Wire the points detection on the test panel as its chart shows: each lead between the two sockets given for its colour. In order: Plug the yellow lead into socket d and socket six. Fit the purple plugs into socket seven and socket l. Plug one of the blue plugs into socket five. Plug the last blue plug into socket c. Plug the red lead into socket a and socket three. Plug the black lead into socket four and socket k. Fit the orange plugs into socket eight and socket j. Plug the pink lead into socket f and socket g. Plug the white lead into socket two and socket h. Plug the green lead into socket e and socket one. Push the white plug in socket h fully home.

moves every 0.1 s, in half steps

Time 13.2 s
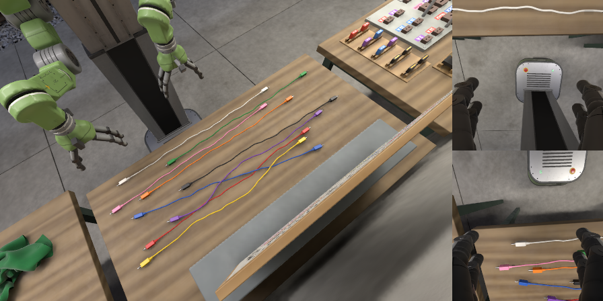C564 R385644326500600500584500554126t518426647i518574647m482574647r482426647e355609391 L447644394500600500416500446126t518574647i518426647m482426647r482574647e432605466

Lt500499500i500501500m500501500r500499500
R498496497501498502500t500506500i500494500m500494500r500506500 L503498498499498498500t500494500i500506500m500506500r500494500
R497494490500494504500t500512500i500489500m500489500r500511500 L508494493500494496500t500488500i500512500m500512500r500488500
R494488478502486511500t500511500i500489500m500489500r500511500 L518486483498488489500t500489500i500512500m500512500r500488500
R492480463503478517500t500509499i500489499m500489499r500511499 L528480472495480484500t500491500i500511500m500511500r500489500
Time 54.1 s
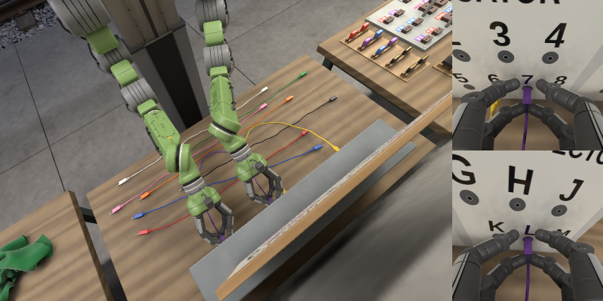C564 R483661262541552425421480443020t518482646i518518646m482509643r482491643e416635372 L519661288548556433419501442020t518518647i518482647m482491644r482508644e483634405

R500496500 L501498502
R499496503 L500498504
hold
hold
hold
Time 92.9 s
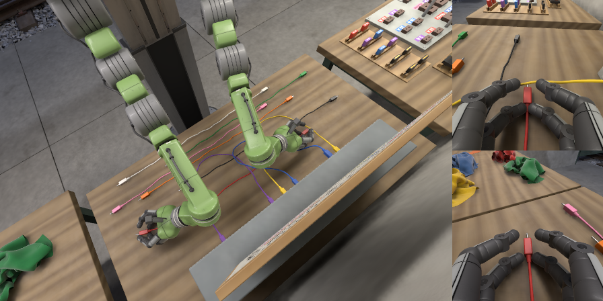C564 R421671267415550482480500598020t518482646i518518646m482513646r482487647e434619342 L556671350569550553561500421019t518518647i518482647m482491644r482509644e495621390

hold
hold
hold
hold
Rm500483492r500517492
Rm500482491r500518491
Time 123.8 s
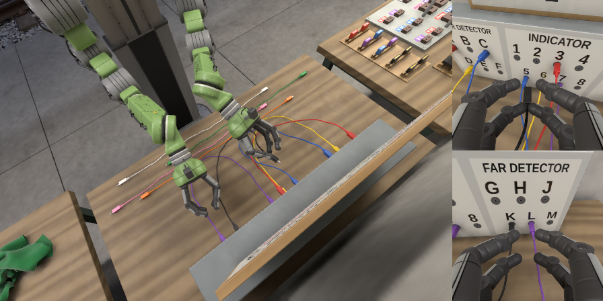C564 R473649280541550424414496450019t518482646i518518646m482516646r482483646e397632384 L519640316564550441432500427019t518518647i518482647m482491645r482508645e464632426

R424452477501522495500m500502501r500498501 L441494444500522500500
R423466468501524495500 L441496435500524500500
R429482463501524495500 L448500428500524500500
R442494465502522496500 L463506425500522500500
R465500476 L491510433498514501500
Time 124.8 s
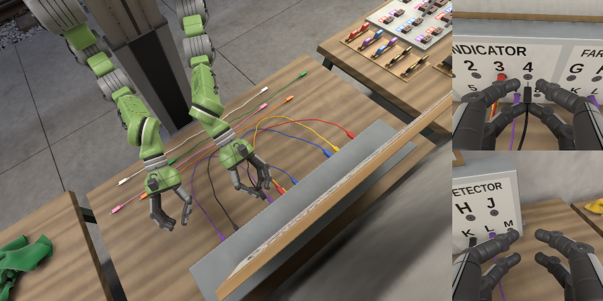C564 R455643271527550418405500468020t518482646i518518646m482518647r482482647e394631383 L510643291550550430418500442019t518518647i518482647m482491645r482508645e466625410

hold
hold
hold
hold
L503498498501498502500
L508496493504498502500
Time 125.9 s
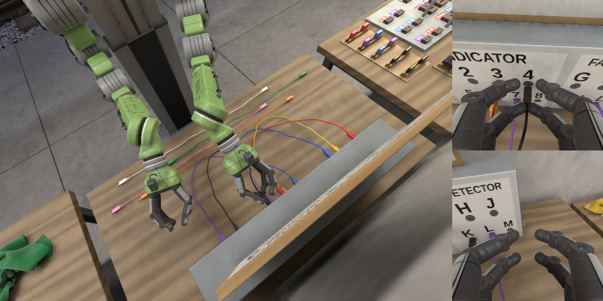C564 R455643271527550418405500468020t518482646i518518646m482518647r482482647e394631383 L513643287550554433420500440019t518518647i518482647m482491645r482508645e467620405

hold
hold
L506498494
L512500488
L514500485
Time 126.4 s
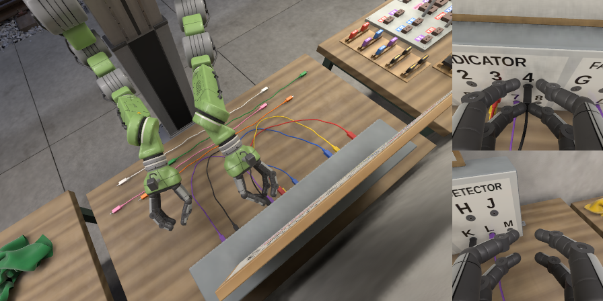C564 R455643271528550418405500468020t518482646i518518646m482518647r482482647e394631383 L514643286550555433420500440019t518518647i518482647m482491645r482508645e468618403

L515500482
L515500482
L516500484
L516500484
L514500485
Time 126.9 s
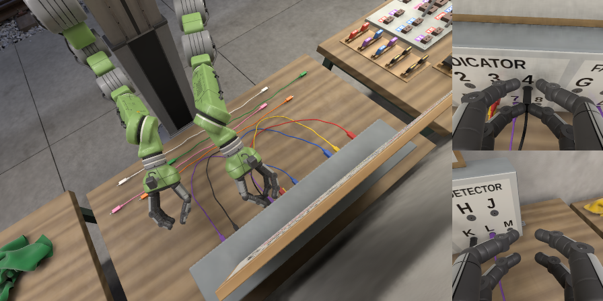C564 R454643271528550418405500468020t518482646i518518646m482518647r482482647e394631383 L514643285550556434420500440019t518518647i518482647m482491644r482508644e469616401

L509500495
L502498503
L500498504
hold
hold
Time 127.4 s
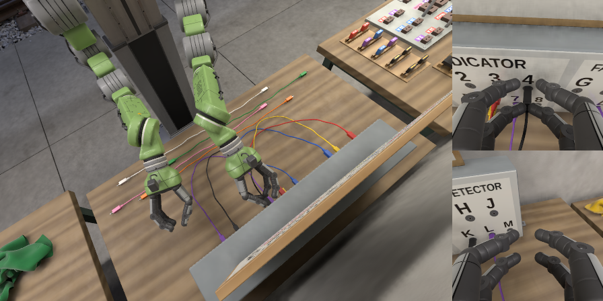C564 R455643270527550418405500468020t518482646i518518646m482518647r482482647e394631382 L514643285550555433420500440019t518518647i518482647m482491645r482508644e468618403

Lm500513494r500487494
L499498503m500504498r500495498
R499496503 L494496513t500501500i500499500m500499500r500501500
R498494504 L485496530t500502500i500498500m500498500
R488492512500504500500 L477494560500494500500t500501500i500499500r500502500
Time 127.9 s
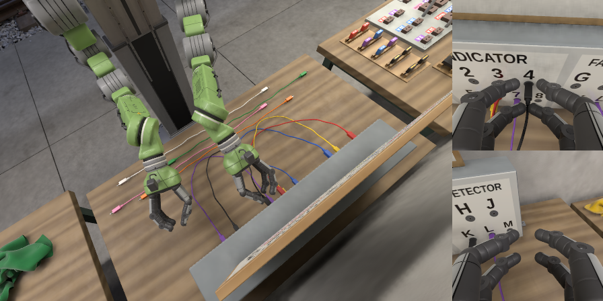C564 R455643270527550418405500468020t518482646i518518646m482518647r482482647e394631383 L512643289550554433420500440022t518519647i518481647m482490645r482509644e467620405

R475490521500510500500 L475490587500488500500m500494501r500506501
R459492533498516501500 L485492604500482500500t500499500i500501500m500493502r500507502
R447496540498520501500 L502498610501474497500r500507502
R439502545500524500500 L520504609501468497500m500496501
R436502545500528500500 L534504605502464499500
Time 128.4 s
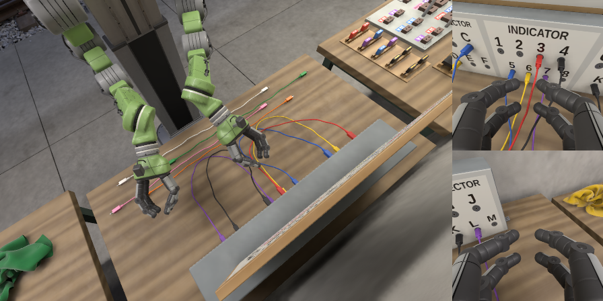C564 R442642280514550415401500484020t518482646i518518646m482518647r482482647e389633391 L512642315563554444433500425020t518518647i518482647m482483646r482517646e462630422

R437504539500532500500 L544504602500462500500
R443504533500534500500 L548504602499458498500m500499500
R449502528500534500500 L549504599501458497500r500501500
R453500523498532501500 L547502595501458497500
R458500520501532502500 L545502592502458499500
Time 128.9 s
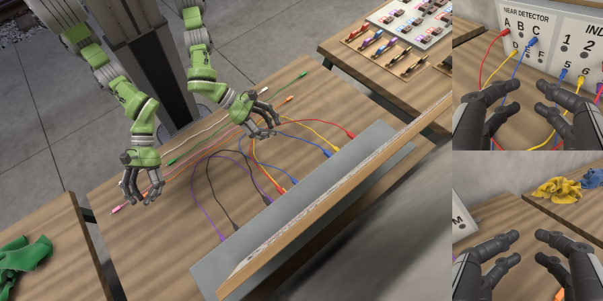C564 R427643287490550414401501512020t518482646i518518646m482518647r482482647e385634396 L524643340579553468462500407020t518518647i518482647m482482646r482518646e462633432

R463500517501534502500 L546502589502458499500
R470500516500534500500 L545502588501458497500
R474500515500532500500 L542500584501460497500
R477500516500532500500 L539500582501460497500
R479500515500534500500 L538500580499458498500
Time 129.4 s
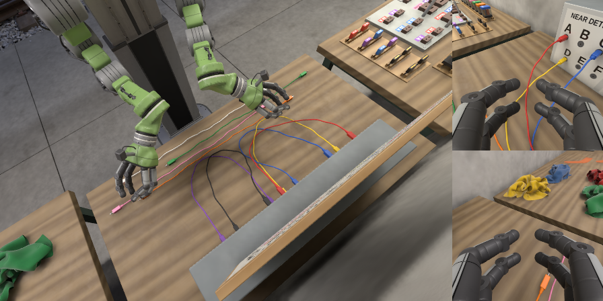C564 R419643291466550420408501540020t518482646i518518646m482518647r482482647e388632394 L535643362586552497496501400020t518518647i518482647m482482646r482518646e463633436

R481502516500532500500 L535504575500458500500
R486506515501532502500e515496489 L533508571502458499500e512486493
R487512517501532502500 L528512567501458497500
R490516518500534500500 L526516564501460497500
R495524519500532500500 L523524559500460500500
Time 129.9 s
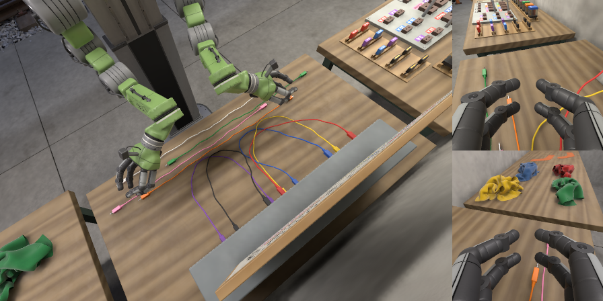C564 R416646295445550433423501564020t518482646i518518646m482518647r482482647e395630389 L543646380582551527531500405020t518518647i518482647m482482646r482518646e466631435

R498532520500532500500 L520532553500460500500
R502544520500530500500 L517544545501462497500
R503552517500528500500 L515552538501466497500
R505550513502522499500e525492479 L510548524500474500500e512504486
R503538510502514499500 L505536513500484500500e513502483
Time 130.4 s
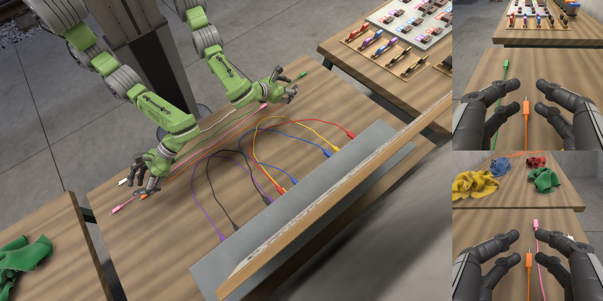C564 R416658299431550448440500580020t518482646i518518646m482518647r482482647e402629384 L546658390571550549557500418020t518518647i518482647m482482646r482518646e471632431

R501520506 L503520505500492500500
R498506504500502500500 L500506504
hold
R498498501
hold
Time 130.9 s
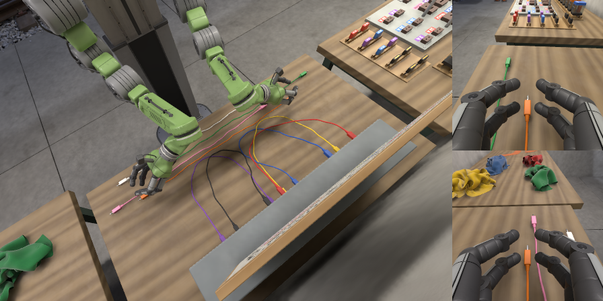C564 R416660299430550449442500581020t518482646i518518646m482518647r482482647e403629383 L547660391570550550558500419020t518518647i518482647m482482646r482518646e472632430

R500504500 L500504500
R498512501 L498512501
R497524499 L498524501500502500500
R497534499 L498532501
R497538499 L498538501500502500500
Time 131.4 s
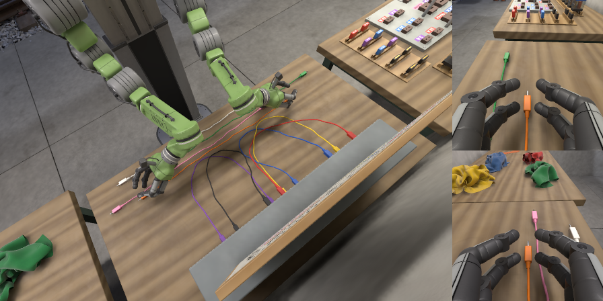C564 R416665299430550450442500581020t518482646i518518646m482518647r482482647e403631383 L547665390571550550558500418020t518518647i518482647m482482646r482518646e472633430

R497538499500502500500 L498536501
R498528501 L498528501
R498518501 L498518501
R499508503
hold
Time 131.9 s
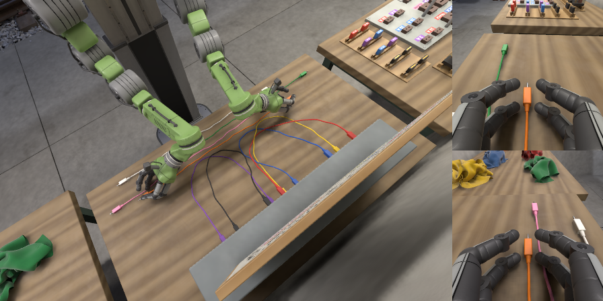C564 R416671299429550450442500582020t518482646i518518646m482518647r482482647e403633382 L547671390571550550557500418020t518518647i518482647m482482646r482518646e471636430

hold
R498500501
Rm500501500 Lm500509500r500492500
Lm500518493r500482493
Lm500518492r500482492
Lm500518491r500482491
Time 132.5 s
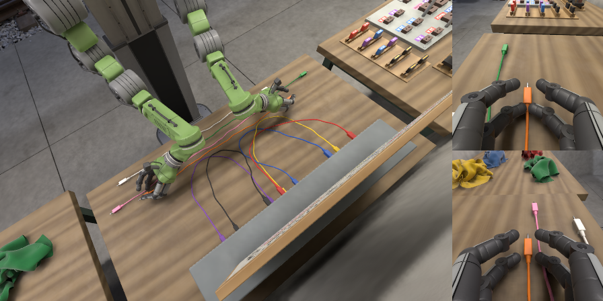C564 R416671299429550450442500582020t518482646i518518646m482518646r482482647e403633382 L547671390571550550557500418020t518518647i518482647m482491644r482509644e471636430

Rm500501500 Lm500517491r500483491
hold
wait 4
Rm500495500r500505500
hold
hold
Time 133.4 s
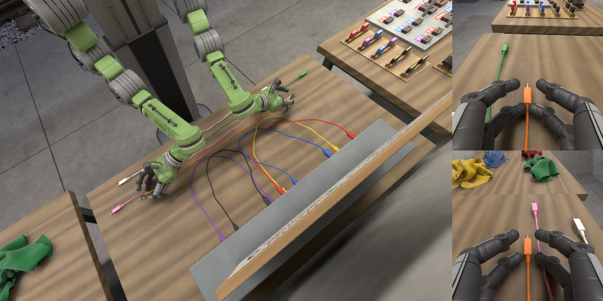C564 R416671299429550450442500582020t518482646i518518646m482516647r482486647e403633382 L547671390571550550557500418020t518518647i518482647m482491644r482509644e471636430

L498500501
hold
hold
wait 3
Rm500482492r500516492
Rr500518491
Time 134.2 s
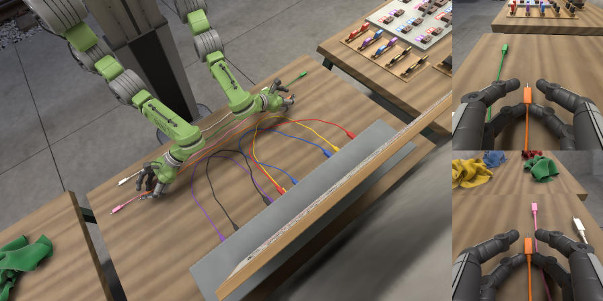C564 R416671299429550450442500582020t518482646i518518646m482510645r482492644e403633382 L547671390571550550557500418020t518518647i518482647m482491644r482509644e471636430

Rm500482491r500518491
Rm500483491r500517490
hold
hold
Rr500517491
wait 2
R498484501 L499484503
R498464504 L498466504
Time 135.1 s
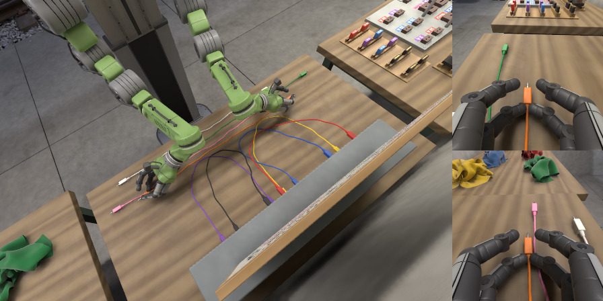C564 R416670299429550450442500582020t518482646i518518646m482510645r482492644e403633382 L547670390571550550557500418020t518518647i518482647m482491644r482509644e471635430

R495434508500498500500 L493434509500502500500
R489412513500496500500 L486412515500504500500
R479408519500490500500 L472408523500510500500
R473420518501482502500 L462420522500518500500
R486440496500472504500 L468440493502528499500
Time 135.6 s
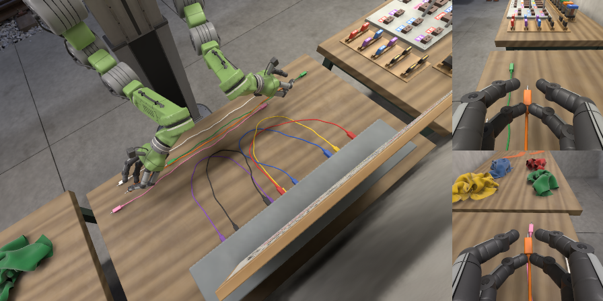C564 R413651302433550445436500577020t518482646i518518646m482510645r482492644e397628388 L542651394574551544551500414020t518518647i518482647m482491644r482509644e467632437

R505458469500466504500 L480458458502534499500
R522474450500462504500 L491472429500536500500
R532478444500462504500 L494478418500538500500
R537482448500460504500 L487480415500540500500
R537480457499460503500 L481482416499540498500
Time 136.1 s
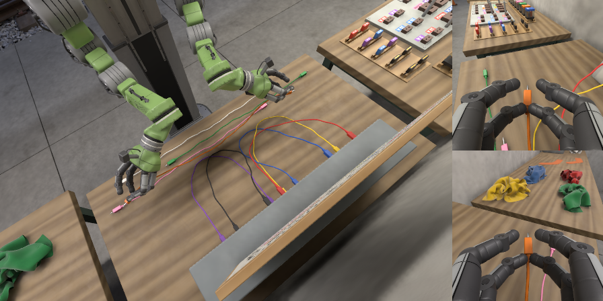C564 R419643290452549427415496553020t518482646i518518646m482510645r482492644e395629389 L539643376584551518521501402020t518518647i518482647m482491644r482509644e465631436

R537484464499460503500 L474484416499542498500
R539486468499460503500 L468486419500542500500
R542492473499460503500 L463490417498540501500
R544494476499460503500e489498504 L460492417498540501500e496504493
R545496483499460503500 L455496415498542501500
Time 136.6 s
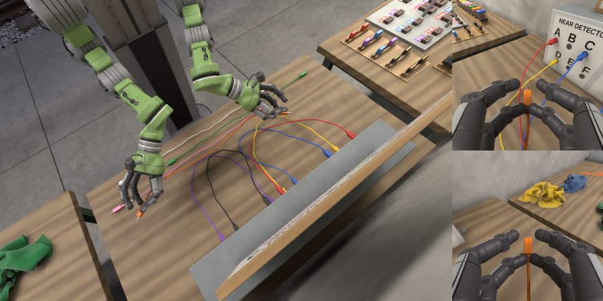C564 R430640281478548415402493521020t518482646i518518646m482510645r482492644e393630389 L531640354586550488486500401020t518518647i518482647m482491644r482509644e463632433

R546496487502460503500 L449496417500542500500
R546496491502460503500 L444498417500540500500
R547498493499460503500 L442498418498540501500
R549500497499460503500 L440500414498542501500
R552500497501460502500 L438500414498542501500
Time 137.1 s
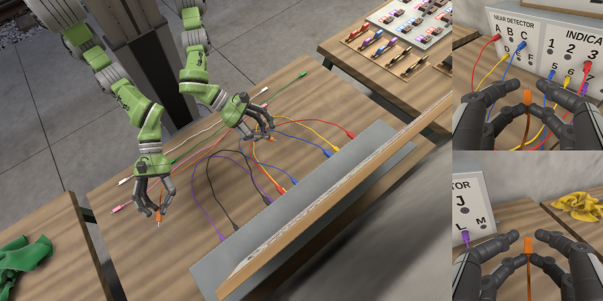C564 R443640278507548412401490487020t518482646i518518646m482510645r482492644e391630390 L516639331576551459453501412020t518518647i518482647m482491644r482509644e460632429

R555498498501460502500 L438500414498542501500
R556500497500460504500 L438502411498542501500
R560500495500460504500 L443502406498540501500
R562502491502462503500 L450508404500538500500
R563504481501468502500 L472522405500530500500
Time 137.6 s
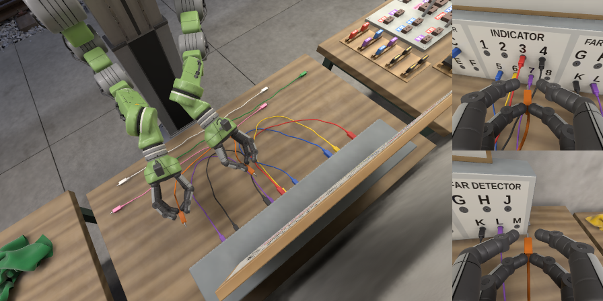C564 R458640276534549420412486455020t518482646i518518646m482510645r482492644e392629386 L501640306558550436426501433020t518518647i518482647m482491644r482509644e460629420

R562506471501474502500 L493540414498522501500
R548508467500484500500 L505562441499514503500
R532508472500492500500 L509576472
R523510475 L515576482
R523506475 L520562479
